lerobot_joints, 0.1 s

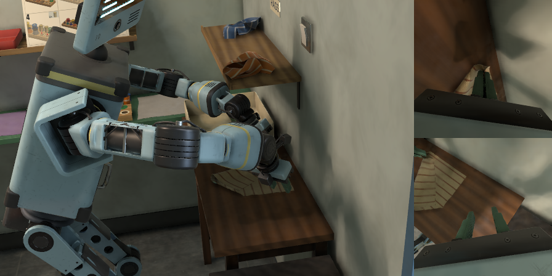R joints 129 50 -125 100 -85 36 0, 578 -234 129, 36 35 -87, 72 -69 1, 39. L joints 82 32 -73 84 -125 51 104, 633 120 36, 47 -36 -80, 63 -50 59, 2. Torso joints 431. Base. Camera 252 -1578 994, 8 89 -45, 99 -13 -8
{"right_j1.pos": 129.2, "right_j2.pos": 49.7, "right_j3.pos": -124.6, "right_j4.pos": 100.0, "right_j5.pos": -84.7, "right_j6.pos": 36.0, "right_j7.pos": 0.4, "right_grip.pos": 35, "left_j1.pos": 82.1, "left_j2.pos": 32.5, "left_j3.pos": -72.9, "left_j4.pos": 84.4, "left_j5.pos": -125.2, "left_j6.pos": 50.8, "left_j7.pos": 104.3, "left_grip.pos": 2, "t1.pos": 431.3, "forward.pos": 0.0, "left.pos": 0.0, "turn_left.pos": 0.0}

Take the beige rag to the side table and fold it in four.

{"right_j1.pos": 129.1, "right_j2.pos": 47.3, "right_j3.pos": -124.9, "right_j4.pos": 99.0, "right_j5.pos": -85.8, "right_j6.pos": 36.5, "right_j7.pos": 4.8, "right_grip.pos": 35, "left_j1.pos": 82.1, "left_j2.pos": 32.5, "left_j3.pos": -72.9, "left_j4.pos": 84.3, "left_j5.pos": -125.1, "left_j6.pos": 50.8, "left_j7.pos": 104.3, "left_grip.pos": 4, "t1.pos": 431.3, "forward.pos": 0.0, "left.pos": -0.1, "turn_left.pos": 0.0}
